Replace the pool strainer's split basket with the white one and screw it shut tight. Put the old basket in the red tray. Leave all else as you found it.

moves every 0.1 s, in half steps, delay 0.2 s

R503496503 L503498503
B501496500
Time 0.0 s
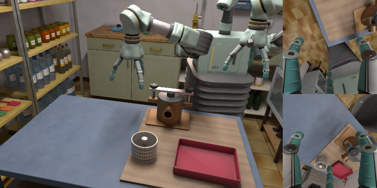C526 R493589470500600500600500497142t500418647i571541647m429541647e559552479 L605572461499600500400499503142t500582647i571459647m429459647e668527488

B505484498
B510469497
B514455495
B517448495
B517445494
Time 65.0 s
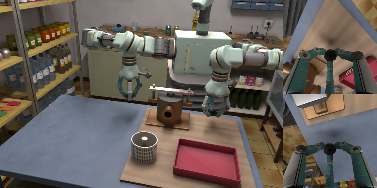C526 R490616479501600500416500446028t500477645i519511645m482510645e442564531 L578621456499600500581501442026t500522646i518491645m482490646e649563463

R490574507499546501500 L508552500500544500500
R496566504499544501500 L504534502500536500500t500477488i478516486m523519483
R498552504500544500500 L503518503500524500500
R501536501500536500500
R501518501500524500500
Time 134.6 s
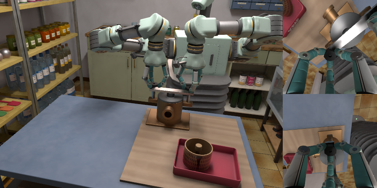C526 R516596472500600500583500556026t500481645i518511646m481513645e458561503 L553596465500600500418500557026t500522646i519490646m482489646e623537472

Rt498518491i474490486
Rt498518491
Rt499514493i480492490m522485487 Lt500482491i480513488m520514488
R503498500499498496500t500505498i493497497m508495497 L501494504501496504500t500494498i493505497m507505497
R506496500497494491500t500499500i501500500m499500500 L501492504501492507500t500501500i501500500m499500500
R506494500497484491500t500498500i501501500m498501500 L503494503503482509500t500502500i502499500m498499500
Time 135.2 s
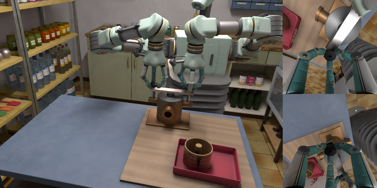C526 R516596472500600500589500546027t500481645i518511646m481513645e458561503 L553596465500600500425500566026t500522646i519490646m482489646e623537472

R504496502497466494500t500497500i502501500m498501500 L503494503503466506500t500503500i502499500m498499500
R504496502496430498500t500497500i502502500m497502500 L503496503503430503500t500504499i503499499m497499499
R504496502494392500500t500490500i507505500m493503500 L504498504504394502500t500508500i507496500m492497500
R503496503493364501500t500489500i507504500 L503498503504366499500t500507500m492497500
R503496503493352501500t500493500m496501500 L503498503506354500500
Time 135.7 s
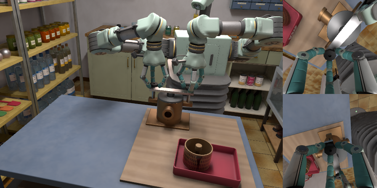C526 R516596472504600500581497559034t500477646i522513646m478515646e457561504 L553595465496600501415496553034t500526646i522488646m479486646e625538472

R503496503493350501500m498500501 L501498501507348499500i502498500m498499500
R503498503493348501500 L503498503506348500500
R503498503493348501500 L503498503506346500500e496516493
R501498501493348501500 L503498503504348499500
R503496503493348501500 L503498503507348499500
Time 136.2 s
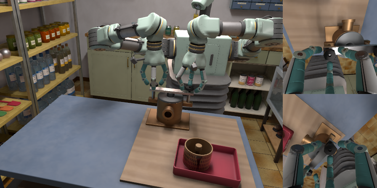C526 R516596472504600499498501600050t500467646i528516646m472517646e456557506 L553595465495600501408496461049t500533647i528484646m471483646e625539471

R501496501493348501500 L501498501507348499500
R503498503493348501500 L501498501507348499500
R501498501493348501500 L503498503507346499500
R503498503493348501500 L503498503504348499500
R503496503493348501500 L503496503504348499500
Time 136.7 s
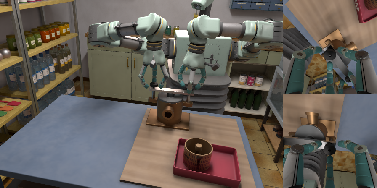C526 R516596472504600499409504540050t500467646i528517646m472517647e456554508 L553595465496600501497501400049t500533647i528484646m471483646e625541470

R503496503493346501500 L503496503506348500500
R503496503493346501500 L503496503506348500500e496522490
R501496501493346501500 L501498501506346500500
R501498501493348501500 L503498503507346499500
R501498501493348501500 L501498501507348499500
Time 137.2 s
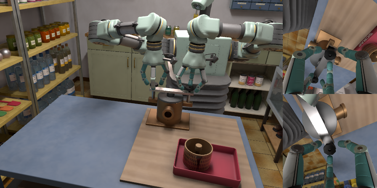C526 R516596472505600499413504450050t500467646i528517646m472517647e456551510 L553595465495600500578504438049t500533647i528484646m471483646e625543469

R503498503493356501500 L503498503506356500500
R503498503496394501500 L503498503503394500500
R504496502496438501500 L503498503503438500500
R504496502499476501500
hold
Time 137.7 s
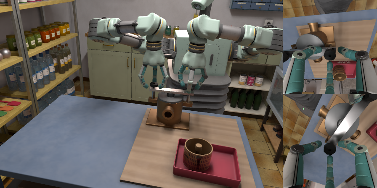C526 R516596472505600499493499400050t500467646i528517646m472517647e456549511 L553595465496600501595504531049t500533647i528484646m471483646e625547467

hold
hold
R501498501500504500500t500507501i494496501m507495500 L501500504499504501500t500492500i493504500m507504500
R501496501500510500500t500511501i490494501m510494500 L500500503499510501500t500488500i490506500m510506500
R501496501500514500500t500511500i490494500m511494500 L500500503499514501500t500488500i490506500m510506500
R501496501500518500500i494497499m505497499 L501500501500518500500i493504500m507504500
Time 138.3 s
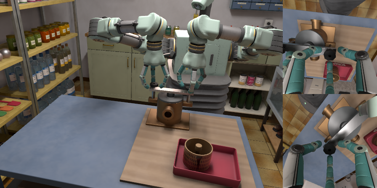C526 R516596472504600499504499400047t500469646i527516647m473516647e456549511 L553595465496600501591503541046t500531647i527484646m473484647e625547467

R501498501501528499500t500508496i491495495m509495495 L501498501497528500500t500493496i492505495m509505495
R501498501503544500500t500519490i477487486m523487485 L501500501497544500500t500481489i479512485m524514484
R503498500504578499500t500529483i467481474m533481474 L501500501496578501500t500471481i468518474m535520472
R504496502504608499500t500527484i468482476m531482477 L501496501496610501500m534519474
R504494502504632499500t500528484i468481476m531483477 L503496503496634501500t500472483i469517477m533518475
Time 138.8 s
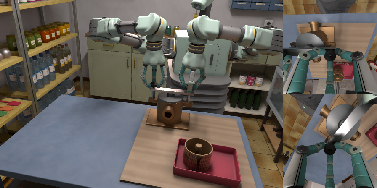C526 R516596472505600499489500401028t500477646i519511646m482510646e456549511 L553596465496600501596504527028t500523646i518490645m480489646e624547467

R503494500506644500500t500529483i467480475m533483475 L500494503493644501500t500473484i470519477
R503494500506648500500t500528483i468480475m534483475 L500496503493648501500m534517475
R503494500506648500500 L500496503493648501500
R503494500504648499500 L500496503494648503500
R503494500504648499500 L500496503494648503500
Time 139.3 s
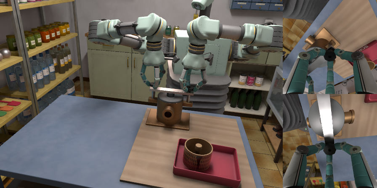C526 R516596472504600500419503441026t500478646i518511645m482509645e456551509 L553596465496600501585504447026t500522645i517490644m480490645e625544469

R503494500506648497500 L500496503494648503500
R501494499506648497500 L501496504493650501500
R501494499506648497500 L501496504493650501500e497494503
R501494499507650499500i469479476m535484475 L501496504493650501500
R501494499507650499500 L501496504494648503500
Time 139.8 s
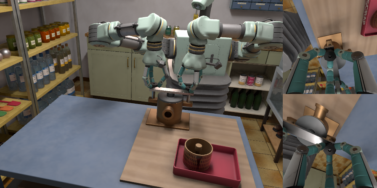C526 R516596472504600499407504536026t500478645i517511645m481509645e456554508 L553596465496600501501501400026t500522645i518490644m481490645e625541470

R501494499507650499500 L501496504494648503500
R501494499504648499500 L501496504494648503500
R500494500504648499500i470478476m536483473 L501496504493648501500
R500494500504648499500 L501496504493648501500
R500494500504648499500 L501496504494648503500m534516475
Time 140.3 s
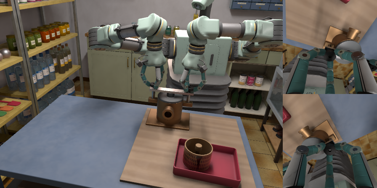C526 R516596472504600500490501600026t500479645i517512645m481510646e456558506 L553596465496600501411497454026t500522645i518490644m481490645e625539471

R500494500504648499500 L501496504494648503500
R501494501506648497500 L501496504494648503500
R501494501506650497500 L501496504494648503500
R501494501507650499500 L503496503494648503500
R501494501507648499500 L503496503494648503500
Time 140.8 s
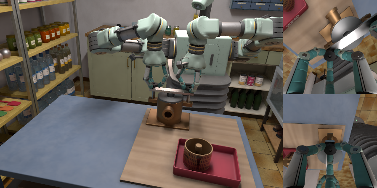C526 R516596472504600499572498570026t500479645i518512645m482511645e457562504 L553596465496600501409496541026t500521645i518490644m482490645e625538472

R501494501506648500500 L503496503494648503500
R503494503506648500500t500526485i467478475m533481474 L503496503494648500500
R503494503506648500500e503514492 L503496503494648500500
R503494503506648497500i465479474 L501496504494648500500
R503494503504640499500 L501496504496640501500
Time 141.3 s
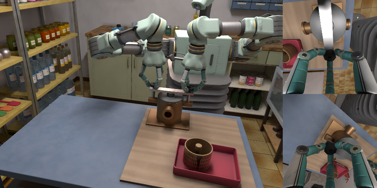C526 R516596472504600499597496476026t500479645i520510645m484512645e458566501 L553596465496600501486499599026t500521645i518490645m482489645e625536472

R504494504504602499500 L501496504497604503500
R504494504503560500500 Li470520477
L500496503499524501500
Ri464481474m531481475
hold
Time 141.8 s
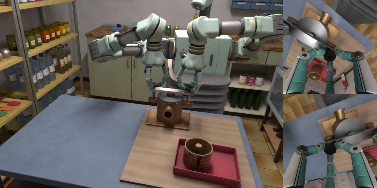C526 R516596472504600499548497412026t500479645i520510645m484511645e458569500 L553596465496600501563502577026t500521645i518490645m481490645e625536473

R504494502
R504494502499496499500t500514494i481489490m518490490 Lt500485493i483511490m519509490
R504494502499494499500t500500499i500499500m501500500 L501496504501496501500t500501500i499500500m501500500
R504494502497484500500t500499500i501500500m499501500 L500496503501486501500t500501500i501499500m499499500
R503496503499470501500t500498500i502501500m499502500 L503496503501470501500t500502500i502499500m498499500
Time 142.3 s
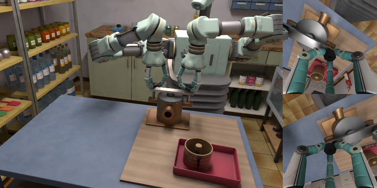C526 R516596472505600499545497411027t500478645i520510646m483510646e458569500 L553596465496600500566502575027t500522645i519490645m481489645e625536473

R503496503497442503500t500498500i503501500m498502500 L503496503503442500500t500502500i503499500m498499500e497512494
R503496503496406501500t500493500i507504500m493505500 L503498503503406500500t500506500i506496500m495497500
R503498503496376501500i506504500m491506500 L501498501504376499500t500507501i506496501m494496501
R503498503494360500500m493504500 L501498501506358500500i505496501
R503498503493354501500i502502500 L503498503507352499500i503498501m497498501
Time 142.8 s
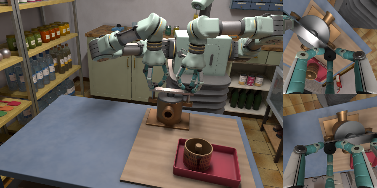C526 R516596472504600499566497425037t500473646i524512646m479513646e458568501 L553596465495600501545501589036t500527646i522488645m477487646e625537472

R501496501493352501500t500499501 L503498503506352500500
R501496501493350501500t500499501 L504498502506352500500t500501500i502499501
R503498503493350501500 L503496503506352500500
R503498503493350501500 L503496503506350500500
R503498503493352501500 L503498503507350499500
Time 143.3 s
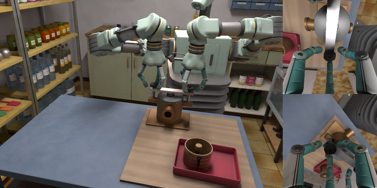C526 R516596472504600499599496513049t500468647i529516646m472517646e457562503 L552596465496600501451497587048t500532647i528484646m472484647e625537472

R501496501493352501500 L501498501507350499500
R503496503493352501500 L501498501507350499500
R503496503493350501500 L503498503506350500500e497512494
R503498503493350501500 L503498503504350499500
R503498503493350501500 L503498503504350499500
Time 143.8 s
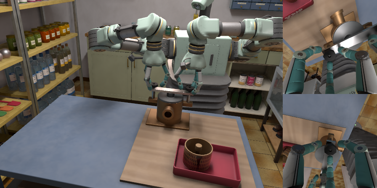C526 R516596472505600499541499591050t500467647i529516646m472517646e456558506 L552596465495600501400495504049t500533647i529484647m472484647e625538471

R501498501493350501500 L503496503506350500500
R501496501493350501500 L503496503506350500500
R501496501493352501500 L503498503507352499500
R503496503493352501500 L503498503507352499500e496518493
R503498503493352501500 L501498501507352499500
